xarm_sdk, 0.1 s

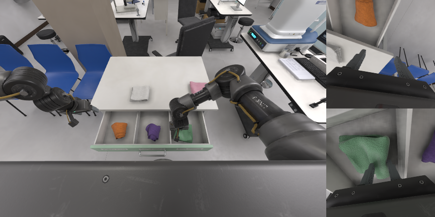R 398 -103 734, 17 -9 -98, 0 100 -9, 36. L 425 411 920, 32 5 -95, -17 98 0, 80. Base. Camera 120 0 1435, 53 0 -85, 0 -100 0
right.set_servo_cartesian([397.6, -103.2, 733.7, -174.9, 9.9, -179.1])
right.set_gripper_position(278)
left.set_servo_cartesian([425.1, 410.9, 920.4, -179.7, 18.8, -169.9])
left.set_gripper_position(617)
base.move(0.0, 0.0, 0.0)

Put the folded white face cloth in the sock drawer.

right.set_servo_cartesian([398.6, -104.1, 765.6, -174.9, 10.3, -179.0])
left.set_servo_cartesian([425.0, 411.0, 920.4, -179.7, 18.8, -169.9])
